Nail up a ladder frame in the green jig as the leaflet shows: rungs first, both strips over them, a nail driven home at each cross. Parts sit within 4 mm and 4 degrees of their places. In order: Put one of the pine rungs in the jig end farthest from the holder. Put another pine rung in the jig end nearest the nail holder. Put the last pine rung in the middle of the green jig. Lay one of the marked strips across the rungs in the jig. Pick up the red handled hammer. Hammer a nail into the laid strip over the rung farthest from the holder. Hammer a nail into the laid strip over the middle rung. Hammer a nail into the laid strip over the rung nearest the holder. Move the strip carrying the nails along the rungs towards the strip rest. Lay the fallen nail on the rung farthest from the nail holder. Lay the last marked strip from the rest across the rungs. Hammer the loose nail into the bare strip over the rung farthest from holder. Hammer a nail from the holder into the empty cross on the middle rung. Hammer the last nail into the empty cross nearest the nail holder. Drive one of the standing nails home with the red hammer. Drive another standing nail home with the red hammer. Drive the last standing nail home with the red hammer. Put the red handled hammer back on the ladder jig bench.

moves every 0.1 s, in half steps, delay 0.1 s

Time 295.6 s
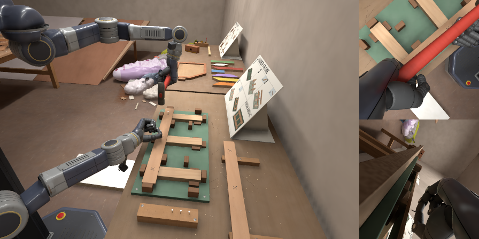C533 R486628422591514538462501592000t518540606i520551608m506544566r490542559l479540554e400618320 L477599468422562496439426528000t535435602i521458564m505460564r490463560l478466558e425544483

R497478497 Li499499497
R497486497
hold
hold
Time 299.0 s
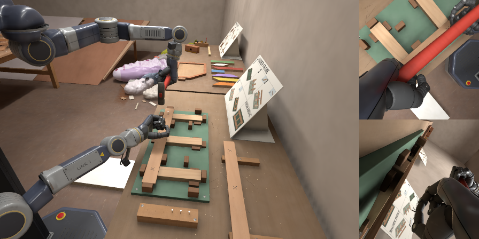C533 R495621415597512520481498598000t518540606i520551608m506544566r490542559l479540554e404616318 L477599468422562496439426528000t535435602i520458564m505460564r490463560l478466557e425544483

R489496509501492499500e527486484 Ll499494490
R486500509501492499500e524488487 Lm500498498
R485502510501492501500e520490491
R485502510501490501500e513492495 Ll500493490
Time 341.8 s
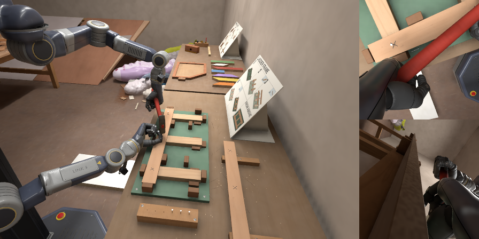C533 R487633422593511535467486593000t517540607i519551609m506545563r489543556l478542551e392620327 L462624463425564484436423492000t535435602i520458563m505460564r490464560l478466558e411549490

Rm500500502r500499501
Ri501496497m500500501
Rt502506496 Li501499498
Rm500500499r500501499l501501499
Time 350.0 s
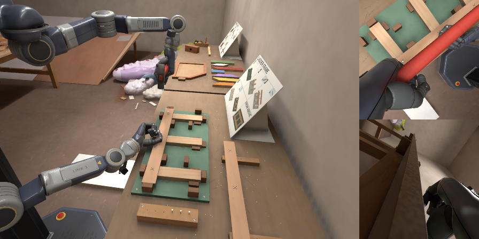C533 R486633422593511535467486593000t517541606i519552608m507544570r490541563l478540556e392620327 L474587467420558488441425529000t535435602i521458564m505460564r490463560l478466557e423538483

L497496497
hold
L494508497500498500500m501500498r499493492
L479560493516490504500
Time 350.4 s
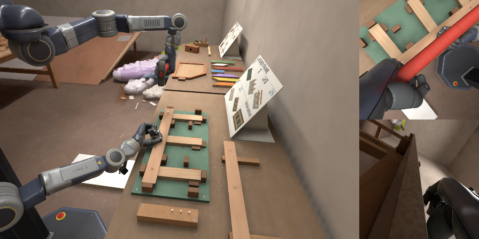C533 R486633422593511535467486593000t517541606i519552608m507544570r490541563l478540556e392620327 L474586467419558487442425530000t535435602i521458564m505460564r490463560l478466557e424538482

L462622491534480505500e468530522
L453678488554474496500e464538523
L451712481568472487500m500499498e481550515
L463666481552480486500e500544500
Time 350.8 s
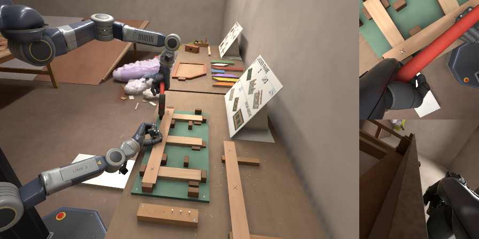C533 R486633422593511535467486593000t517541606i519552608m507544570r490541563l478540556e392620327 L467612466419559492441419500000t535435602i521458564m506460564r490463560l478466557e419544486

L501490496496502496500m499499499r499493493e492498503
L529342522454518511500t499497498i500500499e499460499
R499504499 L537320516448522514500t499497498l500494489e525458485
L521394501468514505500t500499499e520478488
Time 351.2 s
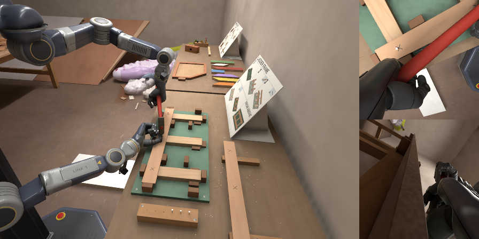C533 R486633422593511535466486593000t518540607i519552609m507544570r490541563l478540556e393620327 L466615465421561492439420498000t535436603i521457565m505460564r490463560l478466557e417545487

L504464498
hold
Li500500497
hold
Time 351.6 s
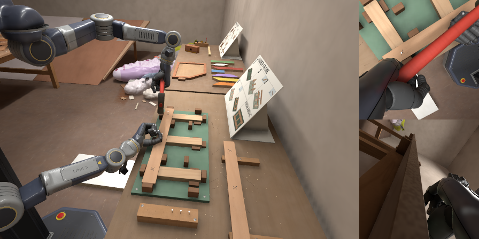C533 R486633422593511535466486593000t517541607i519552609m507544570r490541563l478540556e392620327 L469602466419557489442419511000t535435602i521458564m505460564r490463560l478466557e420542486

R498502496t501504498i501495497
R497502497r500500499
R496502499m500500499
R494502500l501500499 Li500500496
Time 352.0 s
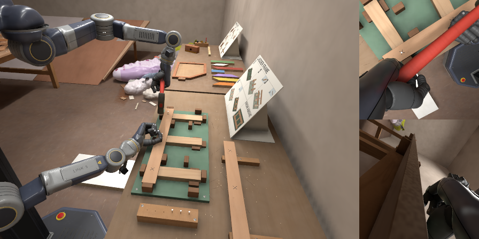C533 R486633422593511535467486593000t517541607i520552609m507544570r490541562l478540556e392620327 L469602466418557489442419511000t535435602i521458564m505460564r490463560l478466557e420542485

Rm500500498r499500499
R496502499 Lm500499498r500493492
R496502499r500500498l500500499
Rm500500499 Li500499496
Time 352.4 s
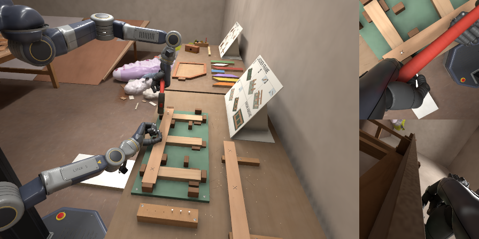C533 R486633423593511535467486593000t517541607i520552608m507544568r490541561l479540555e392620327 L469602466418557489442419511000t535435602i521458564m505460564r490463560l478466557e420542485

R496502499
Rm500500498r500501499l500501499
hold
hold
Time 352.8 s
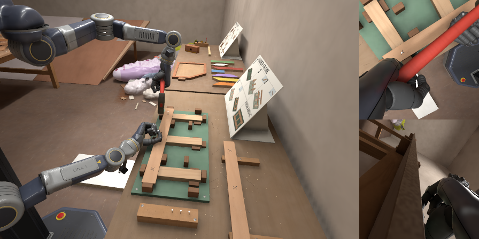C533 R486633423593511535467486593000t517541607i520552608m507544567r490541560l478540554e392620327 L469602466418557489442419511000t535435602i521458564m505460564r490463560l478466557e420542485

R496500499
R496498499499500499500r500500499
R497498497494500492500m500501500
R498498493493500485500m500501499l500500499
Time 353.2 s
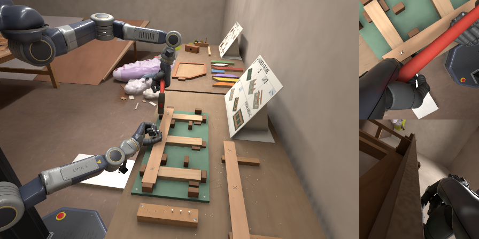C533 R486633423593511535467486593000t517541607i520552608m507544566r490542559l478541554e392620327 L469602466418557489442419511000t535435602i521458564m505460564r490463560l478466557e420542485

R500498492493498485500t501502499i500497498
R500498494493498487500m500500501r500500501l501500500
R500500494l501499501
R499502499500500497500m500499502 Lr499493492
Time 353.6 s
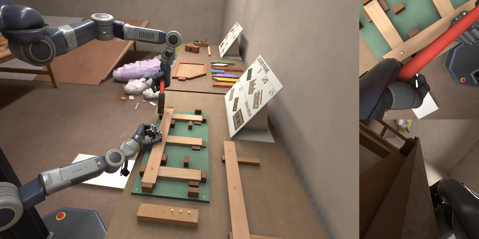C533 R486633422594504535465496594000t517541607i519552608m507545566r490542559l478541553e392620327 L469602466418557489442419511000t535435602i521458564m505460564r490463560l478466557e420542485

R499504499
Lm500498498
R497502497
Rt501503498i500496498
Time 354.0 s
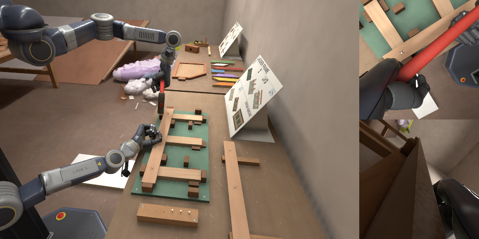C533 R486633422594502535465496594000t517541607i519552608m507544567r490542560l479540554e391620327 L469602466418557489442419511000t535435602i521458564m505460564r490463560l478466557e420542485

Rt501504497i501495497m500501499r500500499l500501500
Rm500501498l500501499
Rt501505497m500501498r499501498 L497500497m500499498
R499500499m500500497l500501498 L493522496498496496500l499494490
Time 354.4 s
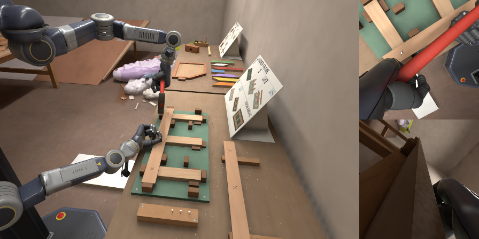C533 R486633422594502535465496594000t517540607i519551608m507544566r490542559l479541554e391620327 L469602466418557489442419511000t535435602i521458564m505459564r490463560l478466557e420542485

R499500499500500503500r500501498 L489544495503492494500
R498498496502502510500m500500498 L486560492504490493500
R498496496505502515500e504498496 L484566490504490490500l500493490e478526512
R498496496505502515500 L486556492503490491500e480520512
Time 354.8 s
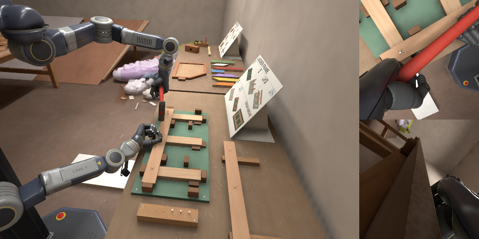C533 R486633422594505535466494594000t518541607i519552608m507544563r490543557l478542552e392620327 L467611465420559487440420505000t535435602i521458564m505460564r490463560l477466557e417546487

R498496496505502513500t501503498i500497498m500500501 L489536495501494493500
R499500499502500507500m500500503r500499502l500499502 L494516494
R499502499 L497502497496498496500r499493491
Rm500500503r500499503l501499502 Li499500496
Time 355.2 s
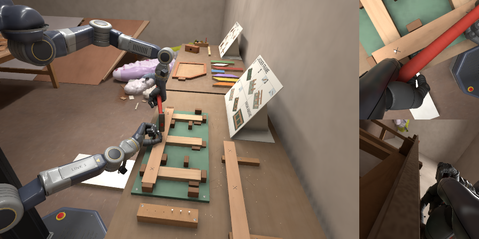C533 R486633422593513534467489594000t517540607i519551608m507544564r490542557l478542552e393620326 L465621464423562486437422500000t535435602i521458564m505460564r490463560l478466557e415549488

hold
hold
Rt501504498i501496498r500500499
Rm500500499l500500499 L501500499498502493500
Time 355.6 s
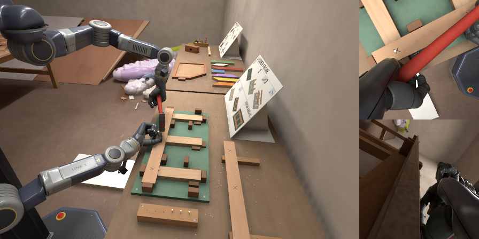C533 R486633422593513534467489594000t517540606i519552608m507544567r490541560l479541554e393620326 L465621464423562485437422499000t535435602i520458564m505460564r490463560l478466557e414549489

Rt501505497i501495497m500500498r499501498l500501498 L500506500501502487500i500499496r500493492
Rm500500497r499501498 L499508501501500487500
Rr500501498l500501498 L497506500
Rm500501498r500501498 L499502499498500496500
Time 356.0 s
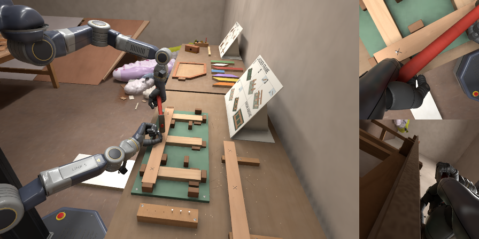C533 R486633422593513534467489594000t517540606i519551608m507544565r490542558l479541552e393620326 L466623464427567487433426498000t535435602i520458564m505460564r490463560l478466557e412549489

Li501499496
hold
L499496499496500499500
Lm500499497l500493490
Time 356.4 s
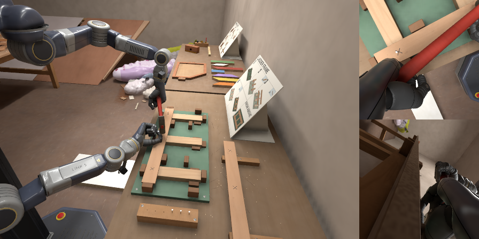C533 R486633422593513534467489594000t517540606i519551608m507545563r490543556l478542551e393620326 L466624464427567488432426497000t535435602i521458564m505460564r490463560l478466557e412549490

hold
hold
L497502497497500497500i500499496m500499498
L496506499500498497500
L494508500501498499500
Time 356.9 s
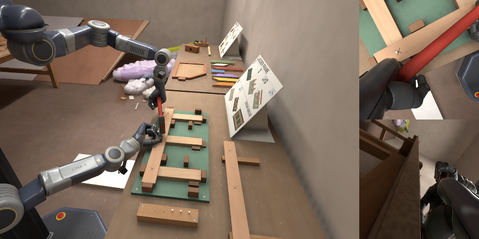C533 R486633422593513534467489594000t517540606i519551608m507545563r490543556l478542551e393620326 L466624464427567488433426497000t535435602i521458564m505460564r490463560l478466557e412550489

L496508502
L497506500i499499496
L497502500501500499500
hold
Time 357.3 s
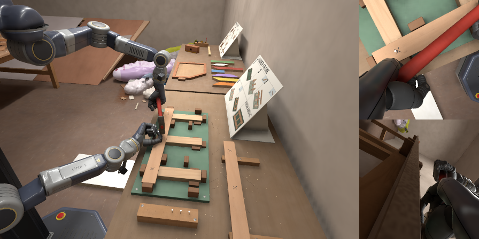C533 R486633422593513534467489594000t517540606i519551608m507545563r490543556l478542551e393620326 L465626465427568488432426497000t535435602i521459563m505460564r490463560l478466557e412551490

Li500498497r499493492
hold
Lm500498499
L499500499
L497504500504498501500i500498498
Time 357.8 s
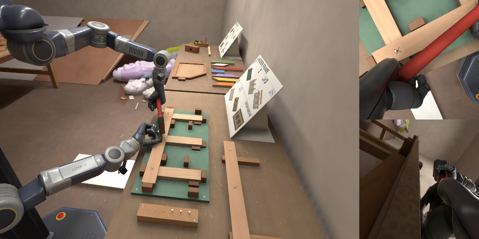C533 R486633422593513534467489594000t517540606i519551608m507545563r490543556l478542551e393620326 L465626465428568488432427497000t535435602i520459563m506460564r490463560l478466557e411551490

L497510500507498501500
L497514500507498501500i501497498
L496514502507498501500
Lr499493492
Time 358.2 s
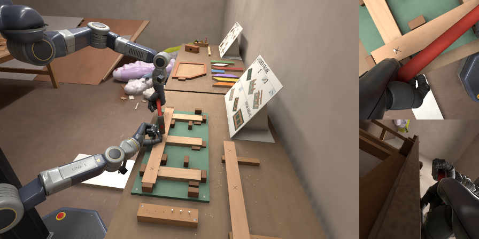C533 R486633422593513534467489594000t517540606i519551608m507545563r490543556l478542551e393620326 L465628465428568488432427495000t535435602i520459563m506460564r490463560l478466557e412551490

hold
hold
L499502501510498504500m500499498e510488496
L497502503514496505500i500497498
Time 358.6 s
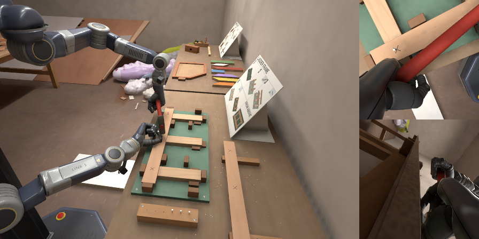C533 R486633422593513534467489594000t517540606i519551608m507545563r490543556l478542551e393620326 L465629465428568488432427494000t535435602i521458563m506459564r490463560l478466557e411552490

L497498503
L499494501506500503500
L500490500503500503500l500494489
L501486499501500501500t499499499i500498498
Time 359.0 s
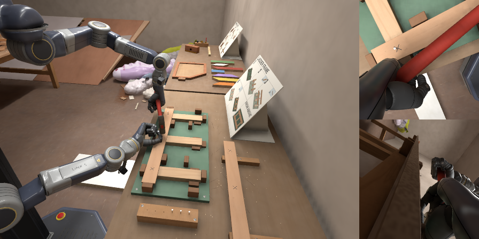C533 R486633422593513534467489594000t517540606i519551608m507545563r490543556l478542551e393619326 L464628466427568490433426492000t535435602i521458563m506460564r490464560l478466558e412550489

L501484496499500501500
L503478494496500502500i500498498m500499499
L507462490490502499500t500499500r499493493
L508444486484504496500e497484503
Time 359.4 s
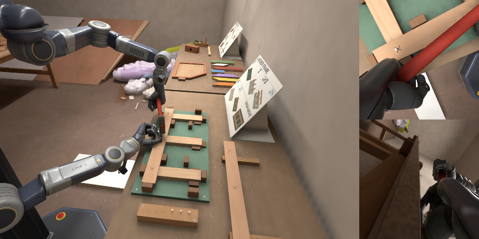C533 R486633422593513534467489594000t517540606i519551608m507545563r490543556l478542551e393619326 L465625465426566490434425494000t534435602i520457564m506459564r490463560l478466557e413550489

L508430483477508495500e496480502
L508424480473508496500i500499497r500493493e493486502
L508434483476506496500e500492500
L505452489483504498500i500500497
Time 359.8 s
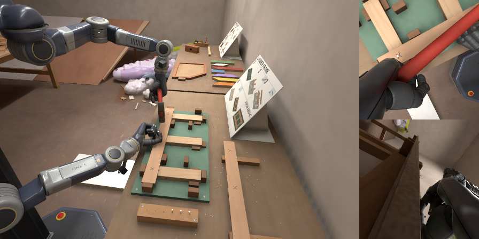C533 R486633422593513534467489594000t517540606i519551608m507545563r490543556l478542551e393619326 L467612462426566485433426507000t535435602i520457564m506459564r490463560l478466557e413545489

L503476494489502497500
L500492497m499500498r499493493l500493490
Li501500497
hold
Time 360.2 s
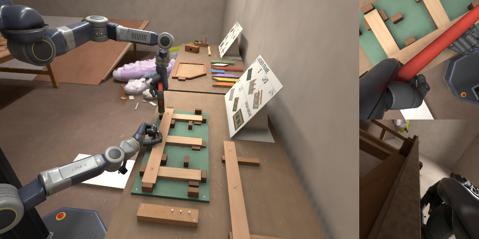C533 R486633422593513534467489594000t517540606i519551608m507545563r490543556l478542551e393620326 L468606460426565482433427513000t535435602i520457564m505459564r490463560l478466557e413544489

L497496497496500499500
L496490496493498504500i500500497m500500498
L493486496490498510500
L494490497m501499498
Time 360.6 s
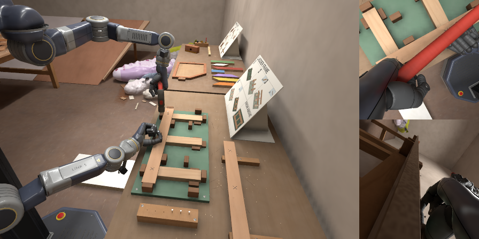C533 R486633422593513534467489594000t517540606i519551608m507545563r490543556l478542551e393620326 L468605460424562480435425513000t535435602i521458564m505460564r490463560l478466557e413544489

L496494496496500502500
L497496497
hold
hold
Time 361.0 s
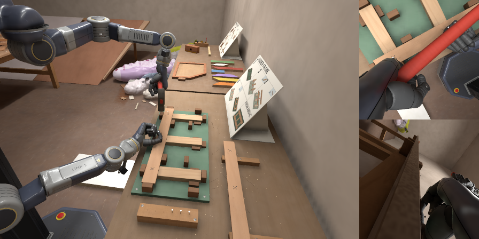C533 R486633422593513534467489594000t517540606i519551608m507545563r490543556l478542551e393620326 L467604460422560480437423514000t535435602i521458564m506460564r490463560l478466557e414545488

L497494500491500495500
L499492501487502493500
hold
L499496499494500497500
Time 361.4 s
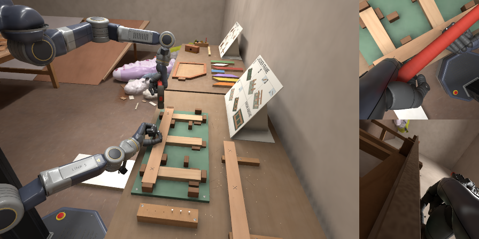C533 R486633422593513534467489594000t517540606i519551608m507545563r490543556l478542551e393620326 L467604460423560478436425518000t535435602i521458564m506460564r490463560l478466557e413545489

hold
Lm500500498
Li499500497
hold
L493518502504496498500
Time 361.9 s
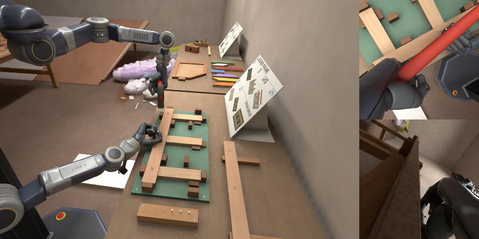C533 R486633422593513534467489594000t517540606i519551608m507545563r490543556l478542551e393620326 L467604460423560477436425518000t535435602i520458564m505460564r490463560l478466557e413546489

L464634518542480502500e482526505
L443712528568470504500e492542503
L483538503508496500500i500499497m500499499e494508503
L542324474442524491500i501499497e508466497
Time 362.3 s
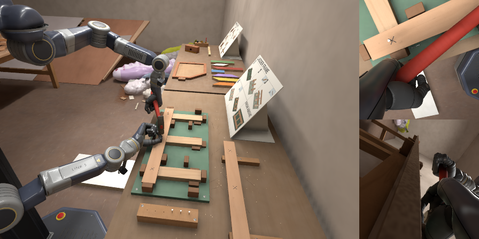C533 R486633422593513534467489594000t517540606i519551608m507545563r490543556l478542551e393619326 L460630464424563485438422489000t535436603i520459563m506460563r490464560l478465558e412550490

Rt502505497i501496498 L542328474449524493500t500499499e518464493
L514426486476512496500i501499497l499493490
Lr499493492
L500496500496500499500
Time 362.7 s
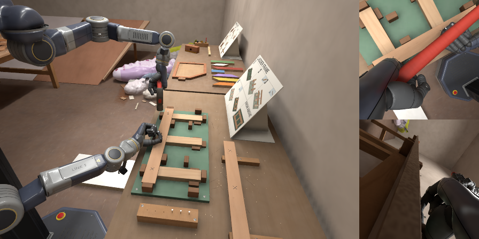C533 R486633422593513534467489594000t517540606i519551608m507545563r490543556l478542551e393620326 L467603460423560478436425518000t535435602i521458564m506460564r490463560l478466557e413545489

hold
hold
L506474494489504497500m500498498
L511448491479506496500
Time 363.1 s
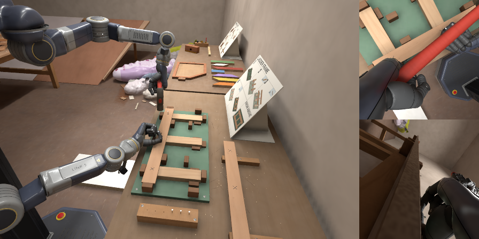C533 R486633422593513534467489594000t517540606i520551608m507545563r490543556l478542551e393620325 L467603460423559477437425519000t535435602i521458564m506460564r490463560l478466557e413545489

L518428487473510496500i500498497
L521416487467512497500e528490485
L522414485467512497500l500493490e538488481
L521422487469510498500e536494479
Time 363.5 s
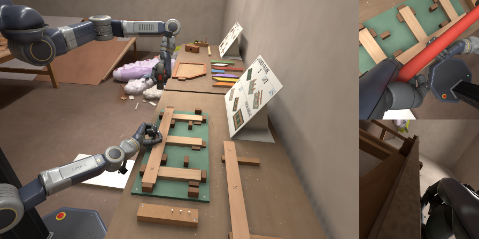C533 R486633422593513534467489594000t518540606i520551608m507545563r490543556l478542551e393620326 L471587458422556472438431537000t535435602i521458564m506460564r490463560l478466557e418543487

L515440490474508498500e532490481
L510458493483506498500e521480484
L503476494490502499500e511488491
hold
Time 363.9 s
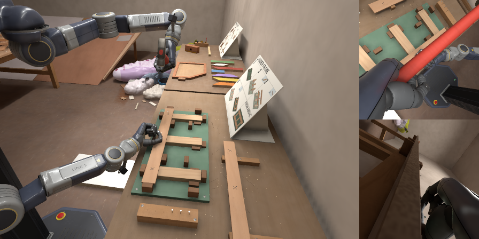C533 R486633422593513534467489594000t517540606i520551608m507545563r490543556l478542551e393620325 L475575456420552469440438550000t535435602i521458564m506460564r490463560l478466557e424539483

hold
hold
hold
Ri500497498
